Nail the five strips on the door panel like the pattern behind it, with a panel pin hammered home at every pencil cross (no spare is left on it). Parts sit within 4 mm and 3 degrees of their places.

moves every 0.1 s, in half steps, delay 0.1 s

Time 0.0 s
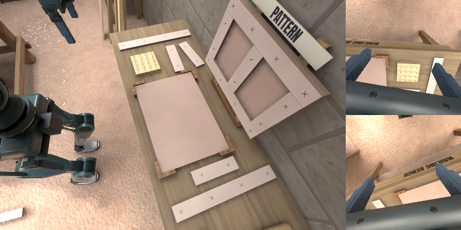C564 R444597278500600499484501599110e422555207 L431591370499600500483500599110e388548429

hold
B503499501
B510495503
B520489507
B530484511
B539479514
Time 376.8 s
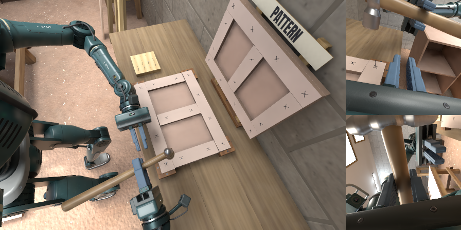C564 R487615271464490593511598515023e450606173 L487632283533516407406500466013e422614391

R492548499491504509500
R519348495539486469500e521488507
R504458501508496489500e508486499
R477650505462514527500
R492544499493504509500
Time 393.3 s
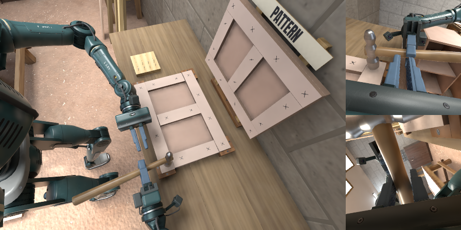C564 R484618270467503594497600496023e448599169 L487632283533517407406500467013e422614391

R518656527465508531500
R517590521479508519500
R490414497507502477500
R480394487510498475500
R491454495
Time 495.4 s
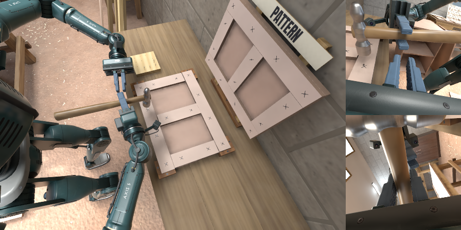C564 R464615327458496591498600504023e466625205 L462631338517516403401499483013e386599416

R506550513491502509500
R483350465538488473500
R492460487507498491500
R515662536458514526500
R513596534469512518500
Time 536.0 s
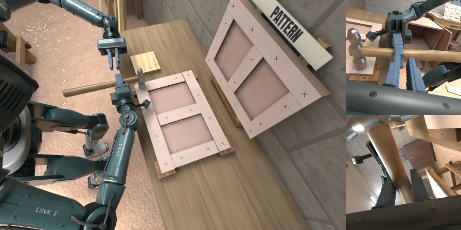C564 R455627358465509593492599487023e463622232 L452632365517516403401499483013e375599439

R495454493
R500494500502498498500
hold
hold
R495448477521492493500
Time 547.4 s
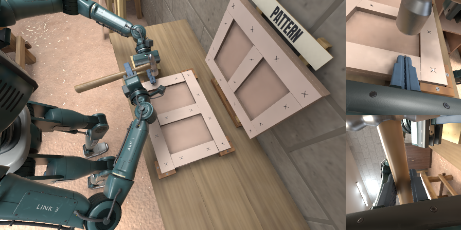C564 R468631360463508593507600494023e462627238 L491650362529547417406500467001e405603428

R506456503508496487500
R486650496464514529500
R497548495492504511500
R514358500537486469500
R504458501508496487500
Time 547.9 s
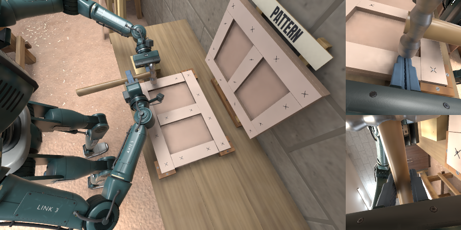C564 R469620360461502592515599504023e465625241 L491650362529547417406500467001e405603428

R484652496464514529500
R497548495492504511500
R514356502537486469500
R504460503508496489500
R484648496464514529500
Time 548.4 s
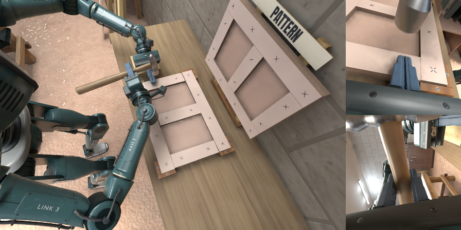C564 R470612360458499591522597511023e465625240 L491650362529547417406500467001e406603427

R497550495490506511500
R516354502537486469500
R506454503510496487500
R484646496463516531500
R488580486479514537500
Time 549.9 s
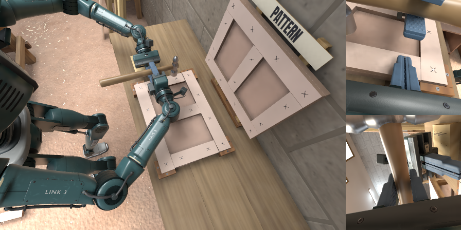C564 R490625366464500593501600501023e467625253 L491650362529547417406500467001e405603428

R426418480516490470500
R407400475521488465500
R409430475514490472500
R432582482479504507500
R462700487450518537500
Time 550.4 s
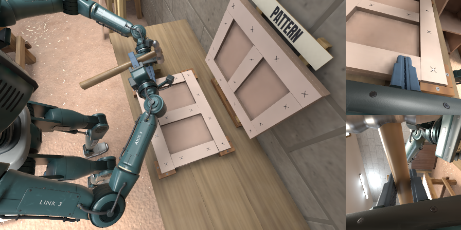C564 R470616361460503591519598505023e465624240 L490650362530547417406500466001e405603427

R493554495488504510500
R514354504537486469500
R505454505510494487500
R489646494465514531500
R492580483481514536500
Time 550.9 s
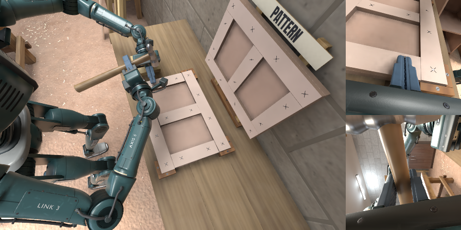C564 R469624360461507592514599498023e463626238 L491650362529547417406500466001e405603428

R512396486521504511500
R557400510520498499500
R598498534506498499500
R621558547497500504500
R588548537496502501500
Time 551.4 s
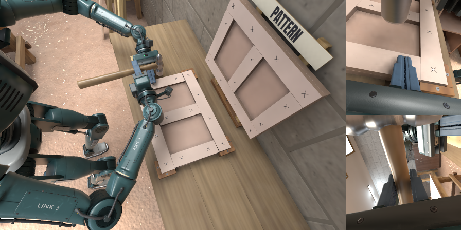C564 R483621363463499593502600502023e466626249 L491650362529547417406500467001e405603428

R538520515
hold
hold
R498498500500500500500 L500500500500500500500
R500498500
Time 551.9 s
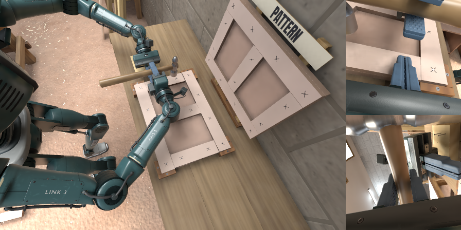C564 R491625366464500593501600500023e467625253 L491650362529547417406500467001e405603428

hold
R500498500
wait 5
L500500500500500500512
hold
hold
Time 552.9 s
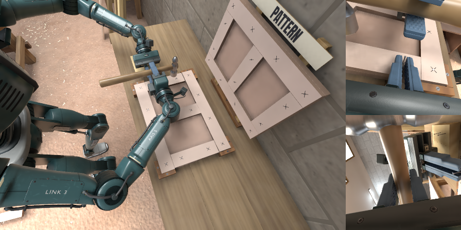C564 R491626366464500593501600500023e467625253 L491650362529547417406500467013e405603428

hold
L497498506
L488492525
R494498499 L476482541498500500500
R480494497 L456462538484500496500
R463492493 L442444524473500490500
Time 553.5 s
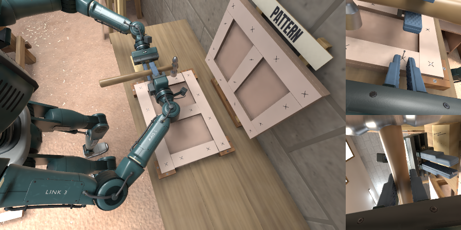C564 R490625366464500593501600500023e466625252 L487648368530545416406499466013e399602432

R443488488 L438436511467500487500
R431486486 L441438506467500489500
R429486486 L451452501473500492500
R435486489 L467468501483500494500
R451490491 L484484500
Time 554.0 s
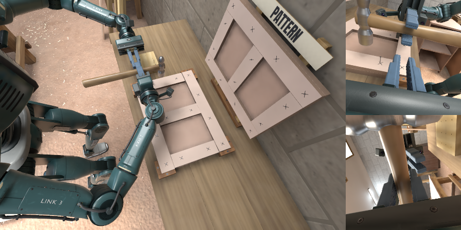C564 R474623363465500593501600500023e463627242 L472633370533519408406499466013e382604436

R467492493 L496494499496502499500
R484496496
L500502500500500500500
hold
hold
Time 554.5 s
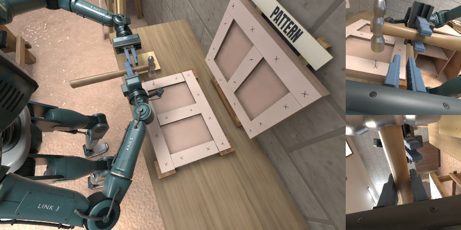C564 R468622362464500593501600500023e462627240 L471632370533517407406499466013e382604436

R517428492527490478500
R529392484545486464500
R507534493505502495500
R477686507459518533500
R492552501490504511500
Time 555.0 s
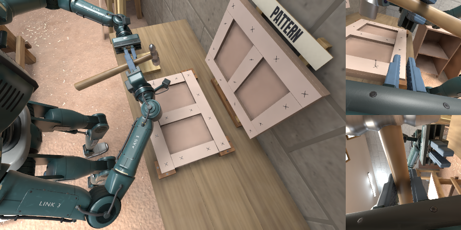C564 R470623361462496592507599508023e459631240 L471632370533517407406499466013e382604436

R519354491537486469500
R504456499508496489500
R477646507464514527500
R494546499493504509500
R519356491536486471500
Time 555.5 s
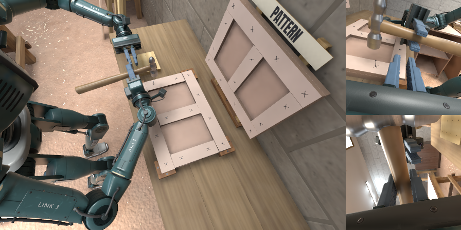C564 R469628361464496593503600505023e458632241 L471632370533517407406499466013e382604436

R504456499508496489500
R477648507464514527500 L500500500
R494546499493504509500
R519352491539486469500
R506450499510496487500
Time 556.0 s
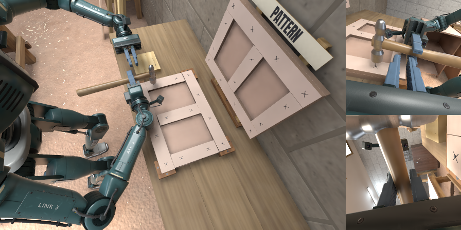C564 R471621360462493592508599511023e461630243 L471632370533517407406499466013e382604436

R479646509462514529500
R479610507466514529500
R496458501494504503500
R502424500503498494500
hold
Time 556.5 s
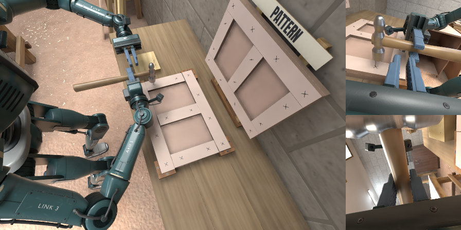C564 R469624362466501594501600500023e462627239 L471632370533517407406499466013e382604436

hold
R500498500
R502486498505498495500
R515430496527490480500
R523404493538486471500
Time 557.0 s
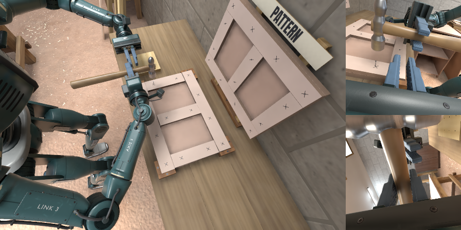C564 R469620361464498593504600503023e462628241 L471632370533517407406499466013e382604436

R502546500500500500500
R477688507459516533500
R492550499491504509500
R519352493537486469500
R504460499507496491500
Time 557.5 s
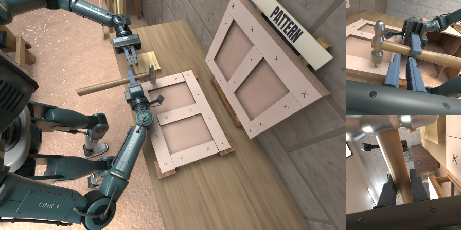C564 R471622361462493592507599510023e461630243 L471632370533517407406499466013e382604436

R477652507464514529500
R492550499492504511500
R519350491537486469500
R504460499508496489500
R477652507464514527500
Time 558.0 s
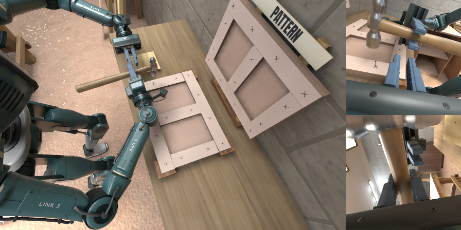C564 R472613361459490591513598517023e461629243 L471632370533517407406499466013e382604436

R492550499492504511500
R519350491537486469500
R504460499506496489500
R477654507462514529500
R492548499492504511500
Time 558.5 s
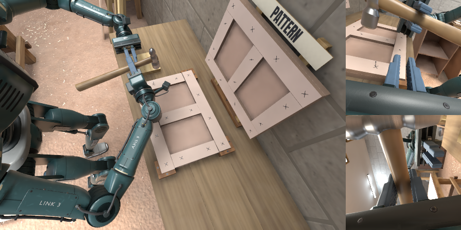C564 R470625361462497592507600506023e458632241 L471632370533517407406499466013e382604436

R519356493536486471500
R506460499507496491500
R477654507462514527500
R492550499491504507500
R519350491539486469500
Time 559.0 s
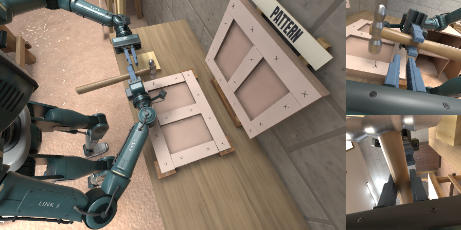C564 R470630361464497593503600505024e458633242 L471632370533517407406499466013e382604436

R508452499510496489500
R479646509462514529500
R479602505
R496436499496502501500
R504414499503498496500
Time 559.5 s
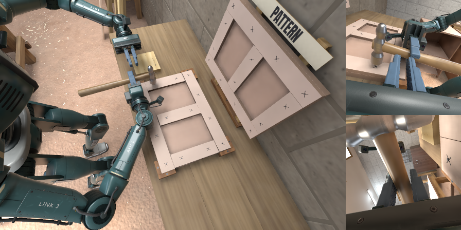C564 R469627362466501594499600499023e460629240 L471632370533517407406499466013e382604436

R502460500
R498494500502500498500
hold
R500498500
R501490496505498497500
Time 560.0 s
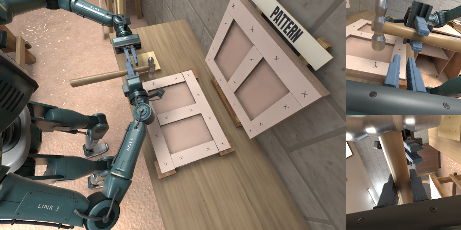C564 R469622362466500594501600500023e462627240 L471632370533517407406499466013e382604436

R493438481523490483500
R488416472532484474500
R502558502494498503500
R516694532457514536500
R503550506490504511500
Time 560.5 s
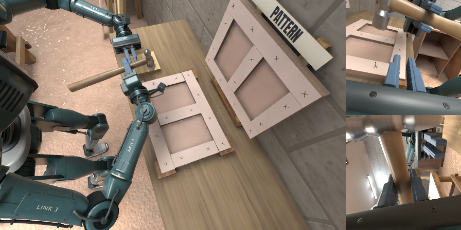C564 R469626361462499592503600503022e459631242 L471632370533517407406499466013e382604436

R486348470537488467500
R495464491505498491500
R510656530462512529500
R503552508488502510500
R486346470536488471500
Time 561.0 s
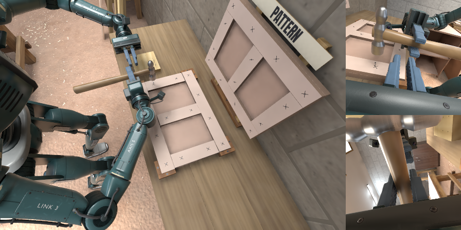C564 R470630362463499593500600501024e459631241 L472632371533517407406499466013e382604436

R495464491507498493500
R510658530462512529500
R505554509489502509500
R486350472536488471500
R495462491509498491500
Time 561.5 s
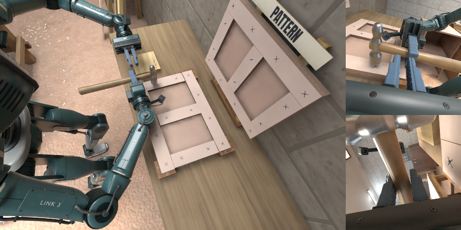C564 R469618359460493591508599510023e461629240 L471632370533517407406499466013e382604436

R510658528464512529500
R505554509488502510500
R486348472536488471500
R495464491507498491500
R510658528462512529500
